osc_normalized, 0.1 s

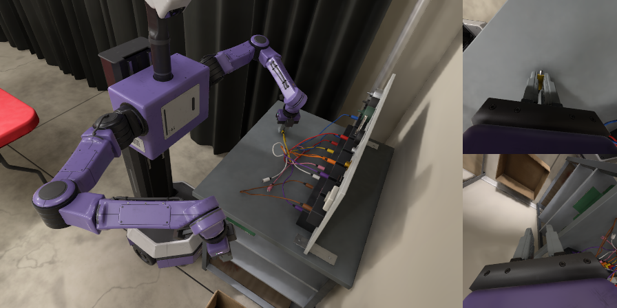R 543 -296 932, 20 21 -96, -72 70 0, 27. L 390 400 820, -13 15 -98, 76 65 0, 12. Base. Camera 700 -607 1674, -34 61 -72, 82 56 8

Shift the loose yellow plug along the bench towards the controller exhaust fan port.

[0.000, 0.000, 0.000, 0.000, 0.000, 0.000, 0.42, 0.000, 0.000, 0.000, 0.000, 0.000, 0.000, 0.42, 0.000, 0.000, 0.000]
